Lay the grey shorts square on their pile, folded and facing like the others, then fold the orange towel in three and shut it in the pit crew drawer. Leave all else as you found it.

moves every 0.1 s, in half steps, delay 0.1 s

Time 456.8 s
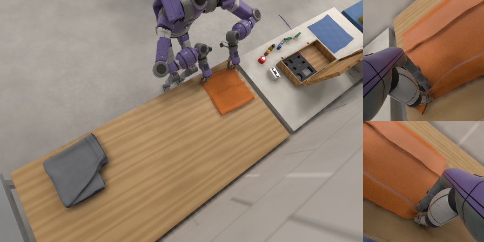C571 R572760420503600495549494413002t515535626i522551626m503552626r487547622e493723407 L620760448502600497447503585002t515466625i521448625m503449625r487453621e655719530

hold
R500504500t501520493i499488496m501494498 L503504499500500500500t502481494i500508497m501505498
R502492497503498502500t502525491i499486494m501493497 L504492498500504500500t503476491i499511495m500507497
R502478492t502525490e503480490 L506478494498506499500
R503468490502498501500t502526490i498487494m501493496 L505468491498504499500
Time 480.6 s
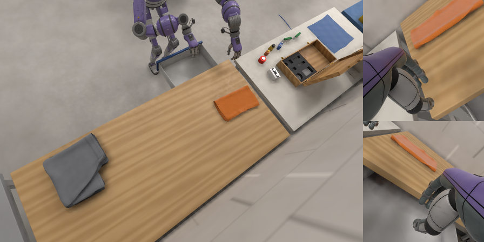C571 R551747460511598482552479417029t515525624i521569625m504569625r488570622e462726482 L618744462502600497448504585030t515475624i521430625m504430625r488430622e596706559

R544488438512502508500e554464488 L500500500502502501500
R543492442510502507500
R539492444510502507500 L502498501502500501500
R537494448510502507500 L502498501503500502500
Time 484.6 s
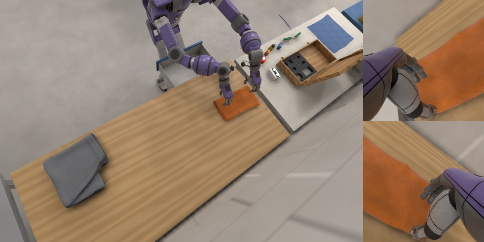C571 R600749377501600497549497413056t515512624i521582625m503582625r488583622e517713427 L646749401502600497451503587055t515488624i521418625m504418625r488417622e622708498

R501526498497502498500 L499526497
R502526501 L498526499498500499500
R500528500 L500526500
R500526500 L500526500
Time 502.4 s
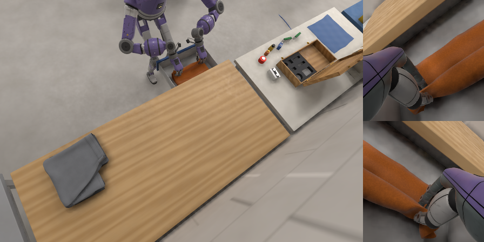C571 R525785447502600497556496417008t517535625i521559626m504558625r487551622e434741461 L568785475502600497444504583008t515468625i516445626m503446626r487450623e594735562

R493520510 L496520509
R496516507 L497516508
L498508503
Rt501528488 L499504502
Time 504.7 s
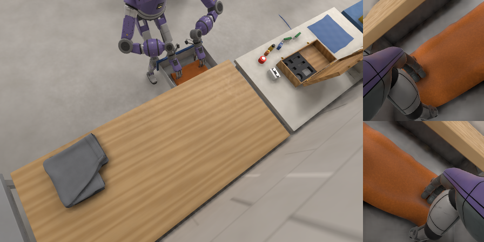C571 R523791449502600497556496417062t515509624i521586625m504585625r488587621e433743463 L566790478502600497444504583063t515491624i521414624m504414624r489416621e593736564

Rr500496501 Li500501500m500497500r499501501
Rt500501500i500499500m500501500 Lt500499500i499506501m500501500
Ri501498500m500499500r500497501 Li499507502m500502501
Ri501496501m499497500 Lm500503501
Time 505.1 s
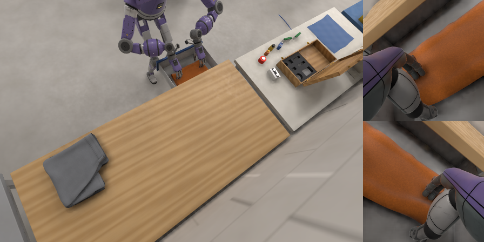C571 R524791449502600497556496417065t515510624i520590624m505590624r488585621e433743463 L566790478502600497444504583064t515490624i521413624m504410624r488415621e593736564

Ri501496501m499496500 Li500504501m500504501
Ri500495501m499496501 Lm500504500
Ri500496501m500496501 Lm500504500
Ri500496501m500497501 Li500502500m500504500
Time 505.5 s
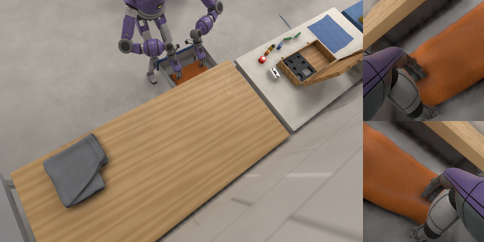C571 R524791449502600497556496417061t515510624i521586625m504586625r488584622e433743463 L566790477502600497444504583060t515490624i521417626m504414625r488416621e593736564

Rm500497500
Ri500497500 L499502502
Rm500498500 Lm500502500
L500502500i500499500
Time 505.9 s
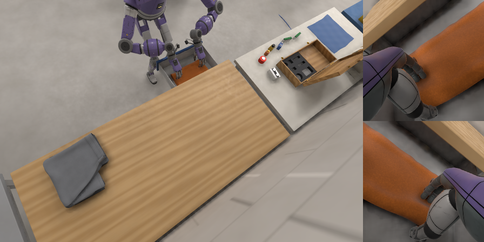C571 R524791449502600497556496417058t515510624i521583626m504584625r488584622e433743463 L566790478502600497444504583057t515490624i521418626m504417625r488416621e593736564

hold
hold
R500486500e502492489 L500486500
R500470500 L500468500
R501458498i500500499 L503456499m500500501
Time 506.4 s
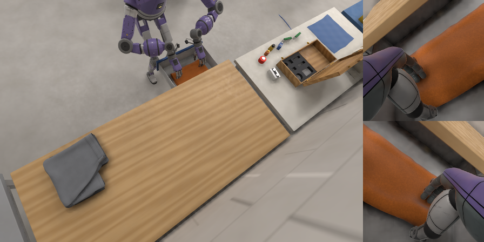C571 R524788449502600497556496417057t515510624i521582626m504583625r488584622e433741461 L566787478502600497444504583057t515490624i521417626m504418625r488416621e593735563

R499454497i500501500m500501500 L503450499i500499500m500499500
R498450499i500502500 L502446501
R497446498498498499500 L502442504498502499500
R495442497497498498500 L506440506498502496500e517472500
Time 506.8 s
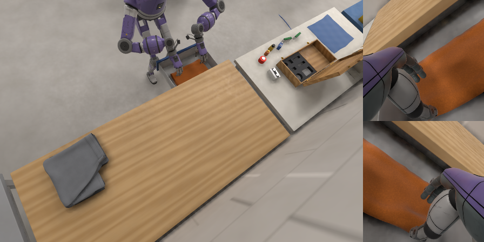C571 R523778448502600497556496417058t515510624i521583625m504583625r488584622e433740460 L567777478502600496444504583058t515490624i521417626m504417625r488416621e595733563

R494440498495498497500 L509438508496502495500e519470503
R492442497494496498500 L511442512493504496500e518472512
R488446497494496498500 L514446514493506496500
R482454498493494496500 L517454518493506496500
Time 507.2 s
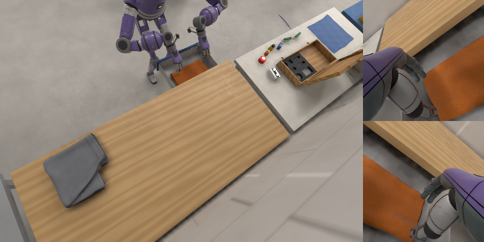C571 R522766448505600493558492419058t515510624i521583625m504583625r488584622e432736457 L569764480505600492447509584058t515490624i521417626m504417625r488416621e599727564

R476458496493492493500e462468492 L519458522491508496500
R475466498493490493500 L520466523491508496500
R478474497492492494500 L520474521493506496500
R485486497 L513488513
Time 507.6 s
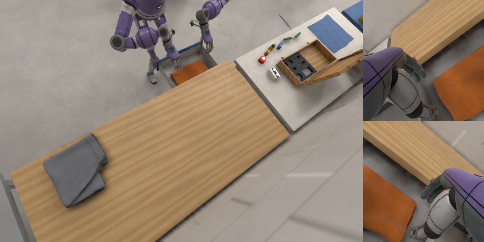C571 R517756447511599487563483424058t515510624i521583625m504583625r488584622e423729455 L573755485508599485452517586058t515490624i521417626m504417625r488416621e603719574

hold
L500500500
hold
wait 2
B496500500
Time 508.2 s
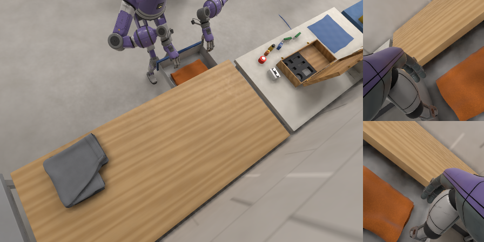C571 R516756446511599487563483424058t515510624i521583625m504583625r488584622e423728455 L574755486508599485452517586058t515490624i521417626m504417625r488416621e603718576

B484500500
B468500500
B456500500
R496496507 B451500500
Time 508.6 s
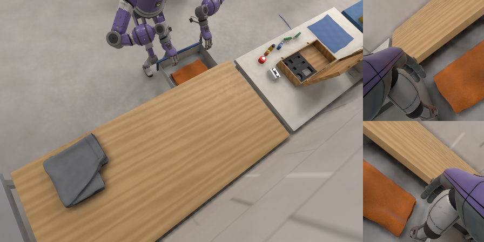C571 R511756453511599487563483424058t515510624i521583625m504583625r488584622e419728460 L569755493508599485452517586058t515490624i521417626m504417625r488416621e599718581

B455500500
B466500500
B483500500
hold
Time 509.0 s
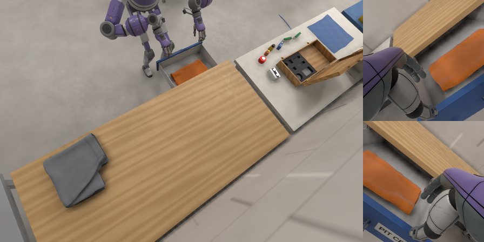C571 R501755469511598486563482424058t515510624i521583625m504583625r488584622e408728476 L559754508509598485452518586058t515490624i521417626m504417625r488416621e589718597

hold
hold
hold
hold
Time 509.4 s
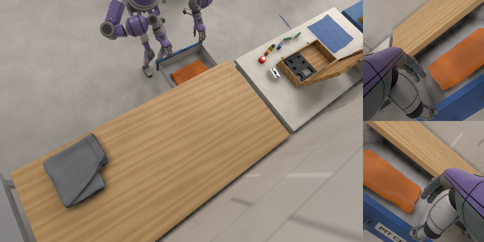C571 R501756468511599487563483424058t515510624i521583625m504583625r488584622e408728477 L559755507508599485452517586058t515490624i521417626m504417625r488416621e588718597

hold
R512502511495500497500t500501500i500499500m500499500r500499500
R525502524489502491500t500507500i500493500m500493500r500493500
R532506531485502487500t500512500i500488500m500488500r500488500
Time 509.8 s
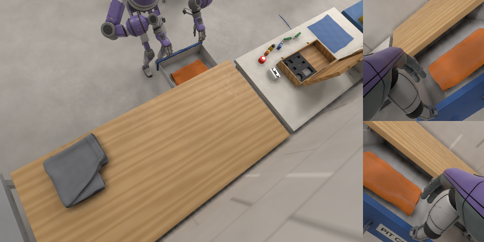C571 R503756470513598484562480424057t515511624i521583625m504583625r488583622e409729477 L559755507508599485452517586058t515490624i521417626m504417625r488416621e588718597

R534510535483502486500t500512500i500488500m500488500r500488500
R535512541483504486500t500502500i500498500m500499500r500494500
R535516548481504485500t501510498i500494499m500497499r500497500
R535520552478504486500t500502500i500498500m500498500e539548536
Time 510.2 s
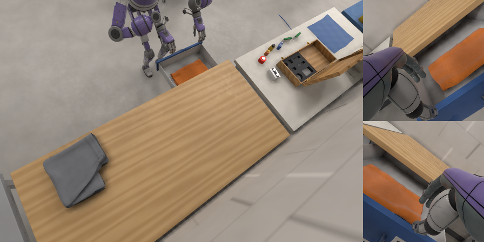C571 R511758478522593472557464426037t515521624i521572625m504573625r488571622e416739482 L559755507508599485452517586058t515490624i521417626m504417625r488416621e588718597

R534524557478504486500t500505499i500495499m500497499
R532528560481506485500t501512497i500492498m500494499
R527534564483506486500t500501500i500499500m500499500
R520538559483504489500t500505499i500498500m500498500
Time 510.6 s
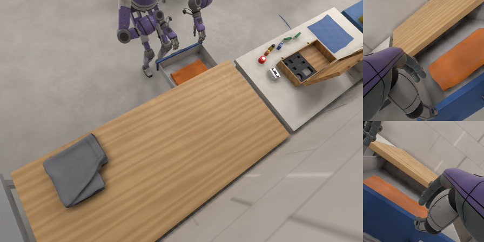C571 R519764492531584456549446431019t516532622i521564624m504567624r488570622e425752495 L559755507508599485452517586058t515490624i521417626m504417625r488416621e588718597

R513540552487504491500t499492502i500505502m500502501e517526540
R509546544488502492500e512520532
R508548532492502494500e505516528
R506546516495500497500i500501500e501510520
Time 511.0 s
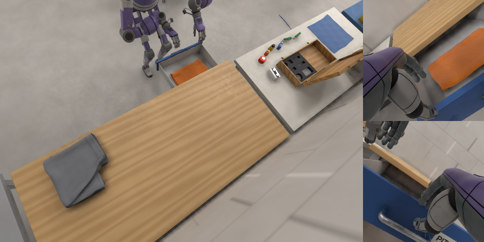C571 R521772500535578448544438436028t515525624i521569626m504569625r488570622e428756501 L559755507508599485452517586058t515490624i521417626m504417625r488416621e588718597

R507540507498500496500e502506511
R503528502
R500510500500500500500
hold
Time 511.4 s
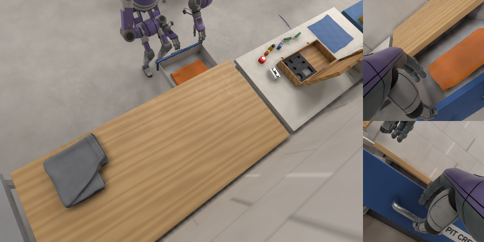C571 R522779502536577447543436436030t515524624i521569626m504569625r488570622e428758504 L559755507508599485452517586058t515490624i521417626m504417625r488416621e588718597

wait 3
R501498498
hold
R501500498
hold
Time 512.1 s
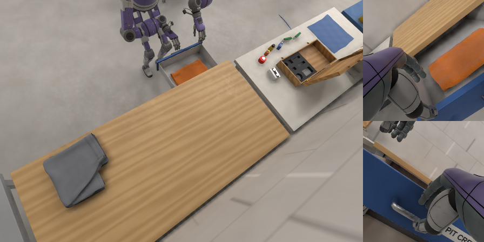C571 R522779501536577447543436437030t515524624i521569626m504569625r488570622e428758504 L559755507508599485452517586058t515490624i521417626m504417625r488416621e588718597

hold
hold
R506514492
R512526482
R514528478
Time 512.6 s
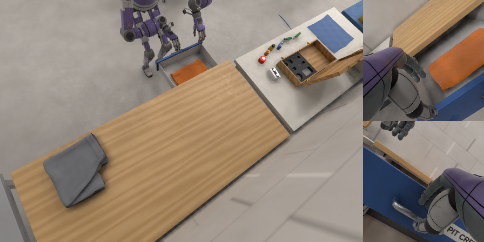C571 R523781500536577447543436437030t515524624i521569626m504569625r488570622e428758504 L559755507508599485452517586058t515490624i521417626m504417625r488416621e588718597

R512526482
R508518488
R506512492
hold
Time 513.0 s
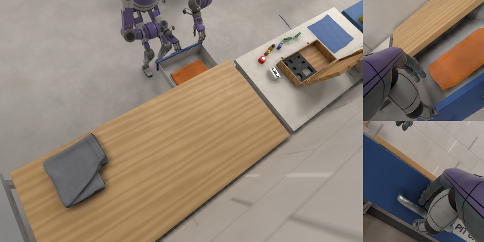C571 R525786497536577447543436437029t515524624i521569626m504567625r488570622e430758504 L559755507509598485452517586058t515490624i521417626m504417625r488416621e588718597

hold
R502502497m500503501
Rm500504501
hold
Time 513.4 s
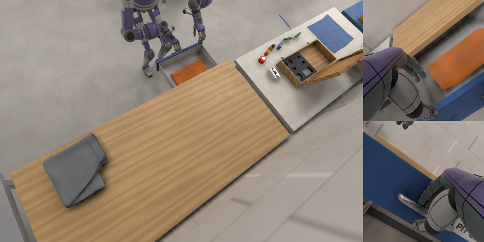C571 R525786497536576447543436437029t515524624i521569626m504567625r488570622e430758504 L559755507508598485452517586058t515490624i521417626m504417625r488416621e588718597

Rt500503500i500496500m500500501r500497500
Rt500505500i500494500m500496501r500495500
Ri500494500r500494500
Rt500504500i500494500m500495500r500494500
Rt500504500i500494500m500494500r500494500
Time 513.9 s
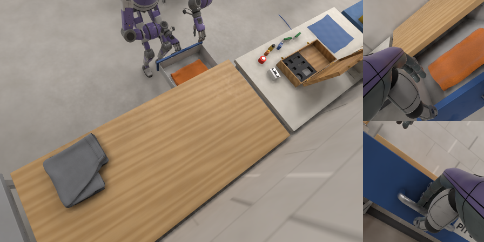C571 R526786496536577447543436437019t515529624i521562626m504563626r488564622e430758504 L559755507508599485452517586058t515490624i521417626m504417625r488416621e588718597

Rt500504500i500494500m500494500r500494500
Rt500504500i500494500m500494500r500494500
Rt500504500i500494499m500494499r500494500
Rt500504500i500493499m500494499r500494500
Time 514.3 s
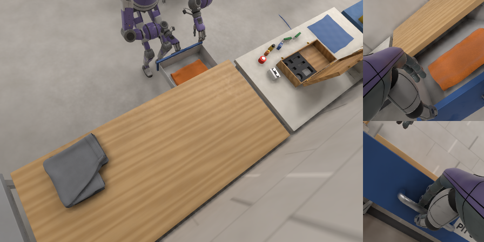C571 R526786496536577447543436437008t515533624i521556626m504556626r488557622e430758504 L559755507508599485452517586058t515490624i521417626m504417625r488416621e588718597

Rt500505500m500495500r500494500
Rt500501500i500499500m500501500r500495499
Rt501512496i499494498m500499499r500497499
Rt503524490i499488494m501495497r500495498
Rt504531485i499483492m501492496r501494497
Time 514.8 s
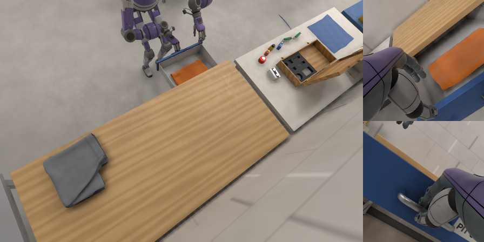C571 R526786496536577447543436437001t515536625i521552625m504553625r487552622e430758503 L559755507508599485452517586058t515490624i521417626m504417625r488416621e588718597

Ri499484492
Ri499483492m500494497r501494497
Rt504527487m500495498
hold
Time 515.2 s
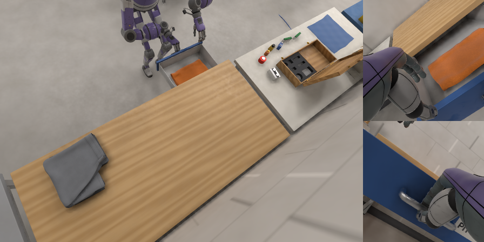C571 R526787496536577447543436437000t515540623i518550624m505549623r487551622e430758504 L559755507508599485452517586058t515490624i521417626m504417625r488416621e588718597

hold
R505492496
R511492488
R514492478e513494487
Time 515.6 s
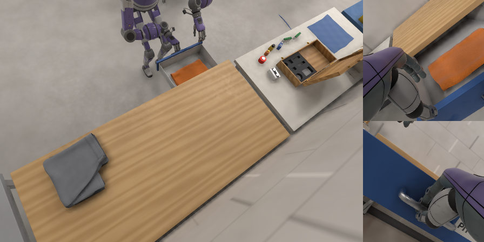C571 R526787495536577447543436437000t515539623i521549624m505547623r487550621e430758503 L559755507509598485452517586058t515490624i521417626m504417625r488416621e588718597

R518494473e516492484
R521494473
R523492470
R526492465
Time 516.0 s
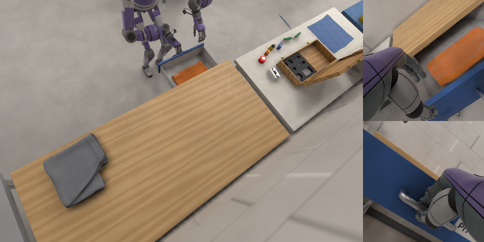C571 R530787490536577447543436437000t515539623i521548624m505547623r487549621e433757500 L559755507509599485452517586058t515490624i521417626m504417625r488416621e588718597

R527492460i498486493m500497498r501497499
R529492457
R532492456e523488480
R533492455e527486477
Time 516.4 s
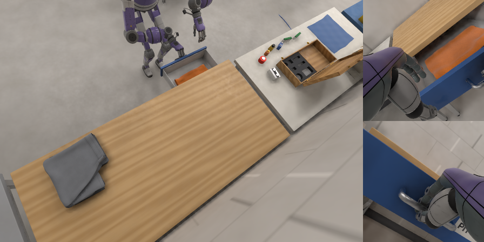C571 R536787481536577447543436437000t515539623i522548624m505546623r488549621e436755497 L559755507509598485452517586058t515490624i521417626m504417625r488416621e588718597

R534492453e525488481
R535492451e526488483
R535492451e528488483
R536492450t503528487e528488483
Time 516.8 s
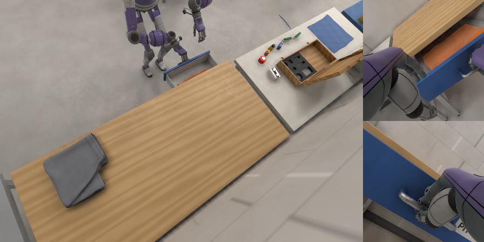C571 R541787472536577447543436437000t515539623i523548624m505546623r488549621e440753495 L559755507509598485452517586058t515490624i521417626m504417625r488416621e588718597

R536492450e530486484
R535492451
R534492453
R533492455
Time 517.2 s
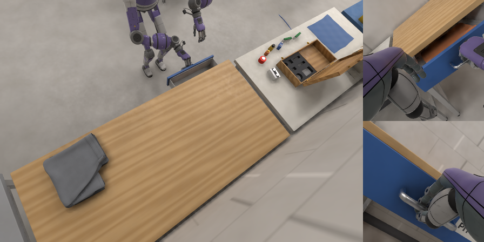C571 R548787462536577447543436437000t515539623i523548624m505546623r488549621e446751492 L559755507509599485452517586058t515490624i521417626m504417625r488416621e588718597

R533492455
R531492458
R530490460r500497498e531482487
R526490465
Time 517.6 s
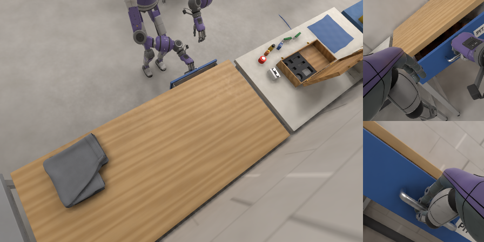C571 R554787453536577447543436436000t515539623i523548624m505546623r488549621e452749491 L559755507509599485452517586058t515490624i521417626m504417625r488416621e588718597

R527492467
R525492471
R520490475t504528487
R516490480
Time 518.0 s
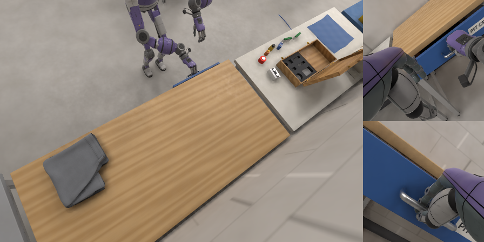C571 R559787446536577447543436437000t515539623i522548624m505546622r487548620e458745489 L559755507509599485452517586058t515490624i521417626m504417625r488416621e588718597

R516490484
R511490491
Rr501497499
Ri497486493
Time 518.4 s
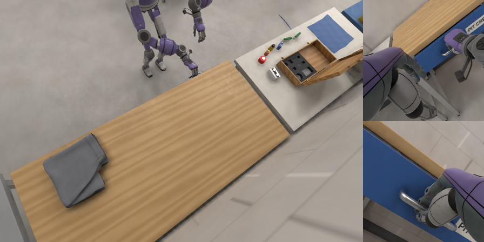C571 R561787443536577447543436437000t515539623i522548624m505546622r488548621e460745489 L559755507508599485452517586058t515490624i521417626m504417625r488416621e588718597

hold
R504492498
R506494492
R508496488t505529486i499485493m500496498
R509496487
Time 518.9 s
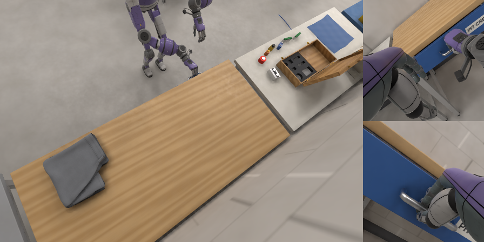C571 R562787443536577447543436437000t514539623i520548624m505546622r488548621e461744489 L559755507508599485452517586058t515490624i521417626m504417625r488416621e588718597

R509496487
R509496487i498484492
R508496488
Rt505529486
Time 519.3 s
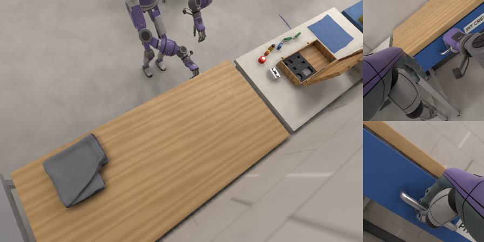C571 R563788440536577447543436437000t514540623i521548624m504546622r488548621e463744489 L559755507509599485452517586058t515490624i521417626m504417625r488416621e588718597

hold
hold
R503496495
R506496492
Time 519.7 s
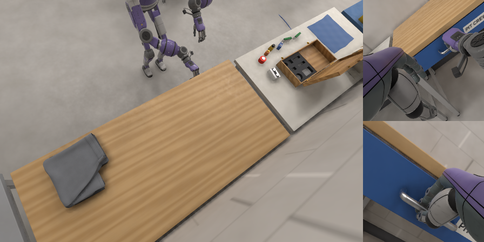C571 R564788440536577447543436437000t514540623i521548624m504546622r488548621e464743489 L559755507508599485452517586058t515490624i521417626m504417625r488416621e588718597

R506496492
Rt506529486r500499500
hold
Rr500499500
hold
R504494491
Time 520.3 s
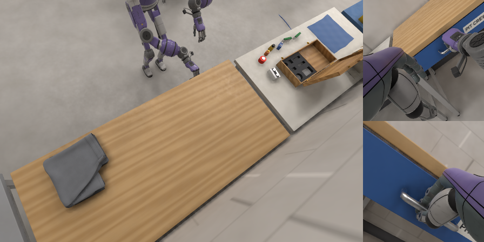C571 R564788439536577447543436437000t514539623i521547624m504545622r488546620e465743490 L559755507508599485452517586058t515490624i521417626m504417625r488416621e588718597

R506494487r500499499
R506494487
Rt505530486i498486493
hold
hold
